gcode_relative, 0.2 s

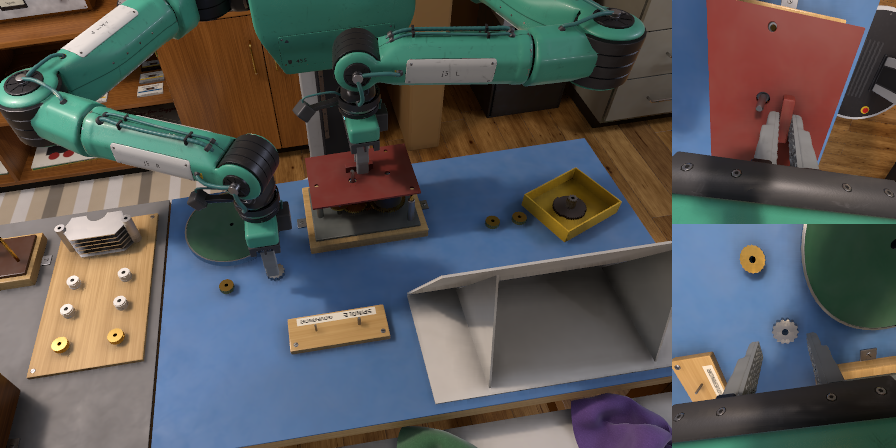R 566 -172 54, 0 -1 -100, -100 -2 0, 48. L 438 4 121, 0 0 -100, -100 -2 0, 12. Base. Camera 1145 -76 784, -65 2 -76, 12 99 -7

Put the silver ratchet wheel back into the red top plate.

T2 G91 G1 X0.0 Y0.4 Z-3.2 A-0.2 B-0.1 C0.0 S0.0
